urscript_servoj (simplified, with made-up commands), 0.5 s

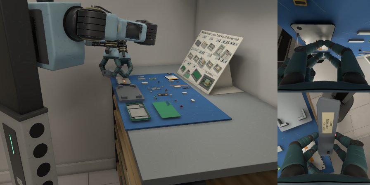R joints 79 8 -88 87 91 -98 -43, 384 18 73, -22 -11 -97, -53 85 2, 32, tips 19 -19 130, 19 29 131, -19 32 133, -19 -21 131. L joints 67 15 -73 52 -74 88 -7, 499 20 42, -40 -50 -76, 77 -63 1, 0, tips 18 8 130, 19 -6 129, -19 -8 131, -19 9 131. Torso joints 710. Base. Camera -466 -881 401, 72 60 -33, 64 -77 -1
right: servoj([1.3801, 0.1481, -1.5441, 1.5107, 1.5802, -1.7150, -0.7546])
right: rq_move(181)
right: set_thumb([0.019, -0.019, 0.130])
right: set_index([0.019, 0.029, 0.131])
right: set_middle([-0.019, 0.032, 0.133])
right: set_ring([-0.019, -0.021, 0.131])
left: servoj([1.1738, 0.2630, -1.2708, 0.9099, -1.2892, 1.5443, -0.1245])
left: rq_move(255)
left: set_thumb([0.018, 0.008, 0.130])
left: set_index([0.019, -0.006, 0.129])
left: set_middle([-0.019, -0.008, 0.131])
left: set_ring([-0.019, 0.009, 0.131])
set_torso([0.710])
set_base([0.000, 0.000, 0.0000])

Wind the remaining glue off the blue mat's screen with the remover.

right: servoj([1.3793, 0.1527, -1.5434, 1.5151, 1.5828, -1.7178, -0.7556])
right: rq_move(217)
right: set_thumb([0.019, -0.006, 0.126])
right: set_index([0.019, 0.011, 0.127])
right: set_middle([-0.019, 0.023, 0.131])
right: set_ring([-0.019, -0.013, 0.129])
left: servoj([1.1694, 0.2589, -1.2734, 0.9027, -1.2911, 1.5419, -0.1283])
left: rq_move(251)
left: set_thumb([0.018, 0.009, 0.131])
left: set_index([0.019, -0.009, 0.131])
set_base([0.000, 0.000, -0.0005])
